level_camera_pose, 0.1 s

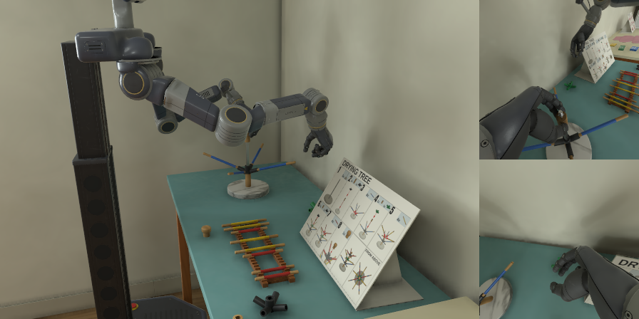R 241 460 1444, -44 77 46, 89 44 12, 18, tips 15 30 125, 24 64 126, 7 63 125, -10 40 66, -21 39 59. L 20 462 1704, -10 88 -47, -96 4 28, 18, tips 15 -29 124, 23 -62 125, 6 -61 125, -10 -43 56, -22 -42 51. Base. Camera 718, -1 32 95, 100 3 0
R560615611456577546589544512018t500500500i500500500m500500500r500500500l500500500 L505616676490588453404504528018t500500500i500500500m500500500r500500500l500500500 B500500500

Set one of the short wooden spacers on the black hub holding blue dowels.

Rt499500500 L505625676491588453404504527003t501494498i499504499m500504498r500500501
